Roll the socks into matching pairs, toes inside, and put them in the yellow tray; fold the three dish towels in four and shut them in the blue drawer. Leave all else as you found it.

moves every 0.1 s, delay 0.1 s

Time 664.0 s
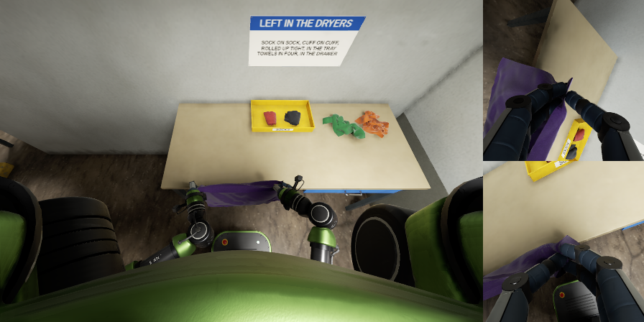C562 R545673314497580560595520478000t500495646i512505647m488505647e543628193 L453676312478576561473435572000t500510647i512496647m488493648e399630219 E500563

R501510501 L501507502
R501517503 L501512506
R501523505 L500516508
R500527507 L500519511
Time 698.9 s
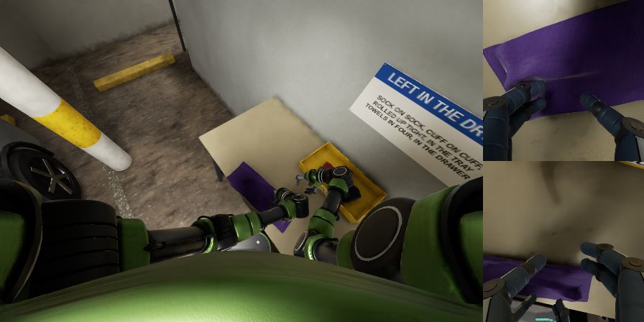C564 R583726322482598493579510440042t500469646i512529647m488528646e557655247 L550732301498600500459500591041t500530646i512472647m488471647e481647258 E500563

hold
hold
hold
B499500500
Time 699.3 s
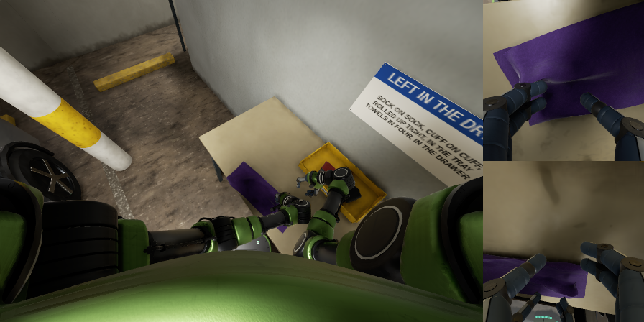C564 R583726320482598491579509440042t500469646i512529647m488528646e557655246 L551733298499600500459500591041t500530646i512472647m488471647e482647256 E500563

B492495500
B480486500
B467476500
B459471500
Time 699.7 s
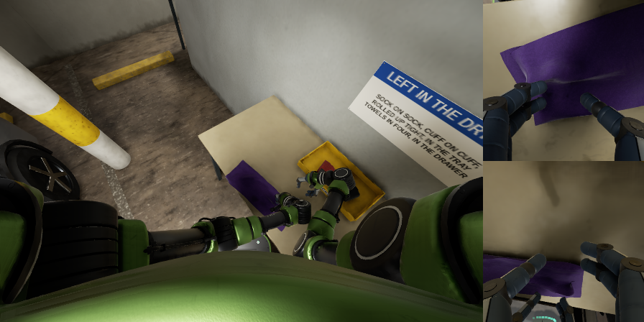C563 R585725322483598490580508440042t500469646i512529647m488528646e559655248 L553732299499600499459501591041t500530646i512472647m488471647e484646258 E500563

B460472500
B468478500
B482487500
hold
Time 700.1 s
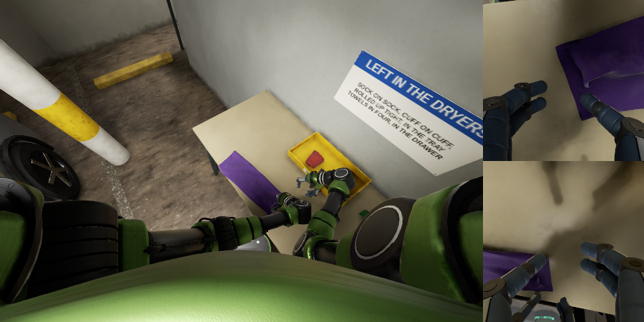C563 R584727322482598492579510439042t500469646i512529647m488528646e554656251 L552733300498600501460499592041t500530646i512472647m488471647e480648262 E500563

hold
hold
hold
hold
